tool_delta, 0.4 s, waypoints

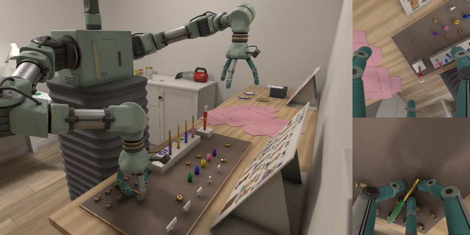R -119 446 549, 0 100 0, -54 0 -84, 28, tips 0 -22 147, 19 11 147, -19 11 147. L 240 178 887, 0 100 0, -54 0 -84, 142, tips 0 82 147, 71 -41 147, -71 -41 147. Base. Camera 1274, 0 35 94, 100 0 0

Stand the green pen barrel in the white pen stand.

R500500500500500500487t500511499i496498500m504498500 L500500500 B500500500
